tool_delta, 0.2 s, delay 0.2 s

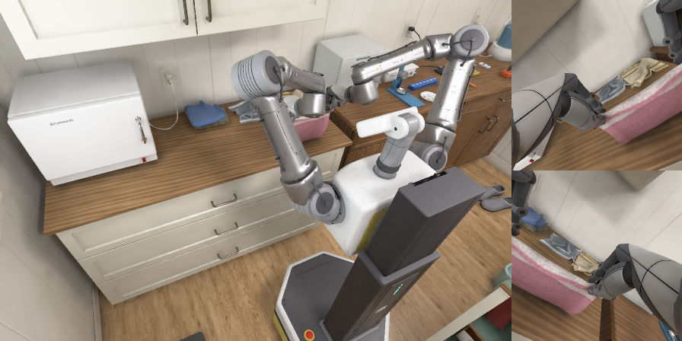R 327 718 1107, -13 95 28, -40 -31 86, 0, tips 17 39 136, 25 55 136, 7 55 137, -11 51 132. L 155 718 1028, -13 95 29, 39 32 -86, 0, tips 16 -38 136, 25 -54 136, 6 -55 136, -11 -52 131. Base. Camera 1375, 2 71 71, 100 -3 0

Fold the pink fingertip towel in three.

R499497438486500500500t503520494i498490496m499493497r500501500 L501504439513500500499t502481494i498508497m500505497r500500500 B500500500
